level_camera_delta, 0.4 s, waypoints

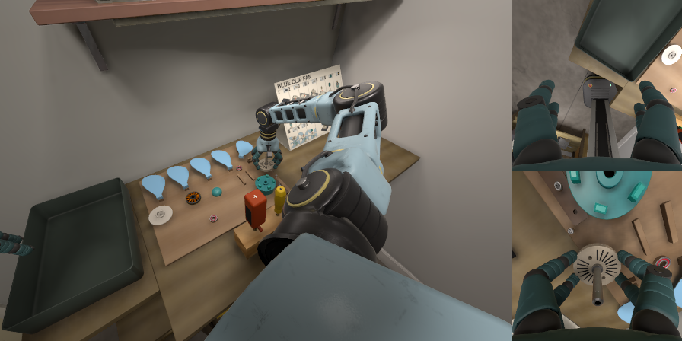R 45 558 597, 0 100 0, -100 0 -5, 52, tips 19 -33 130, 19 35 131, -19 34 131, -19 -33 131. L -425 322 90, 0 100 0, 47 0 88, 112, tips 19 66 131, 19 -66 131, -19 -66 131, -19 66 131. Base. Head -62 45. Camera 1401, 0 71 71, 100 0 0

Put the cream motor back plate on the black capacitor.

R573437488500559500485t499520495i500469490m500468490r500531490 L500500499 B500500500
